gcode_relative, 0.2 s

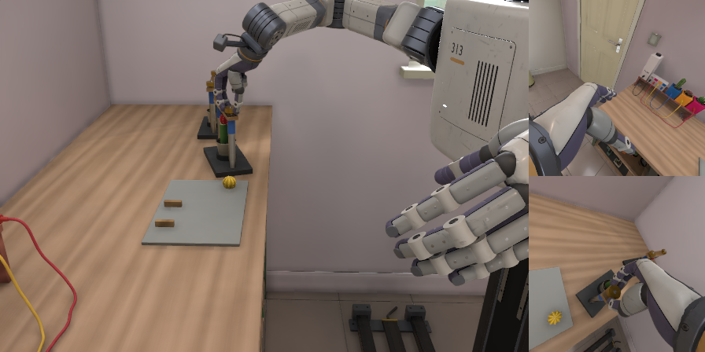R 446 -439 171, 0 0 -100, 44 -90 0, 23, tips 15 27 124, 24 65 125, 6 66 125, -10 41 58, -22 41 52. L 431 367 325, 53 -58 -62, -73 -68 1, 96, tips 15 12 123, 21 -106 124, 4 -106 125, -13 -107 122, -28 -104 102. Base. Camera 650 683 513, -22 -88 -42, -97 25 0

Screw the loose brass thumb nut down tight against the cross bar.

T1 G91 G1 X-0.1 Y0.1 Z0.4 A-0.1 B-0.1 C-21.3 S8.2
